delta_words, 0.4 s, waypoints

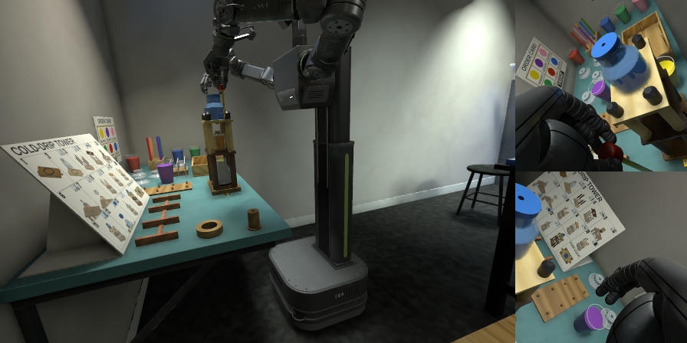R -200 -121 1143, 0 100 0, -76 0 -65, 64, tips 13 1 105, 20 78 106, 5 78 105, -8 33 56, -18 33 50. L -107 -102 790, 0 100 -1, 66 -1 -75, 12, tips 13 -27 105, 20 -51 105, 5 -51 105, -8 -35 47, -18 -35 43. Base. Camera 1032, -2 24 97, 100 7 0

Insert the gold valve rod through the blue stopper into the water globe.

R right 0 open 1t500500500i500500500m500500500r500500499l500500500 L left 47 up 96 away 128 tipaway 0 close 12t501487496i499506498m500507497r500500500l500500500 B500500500
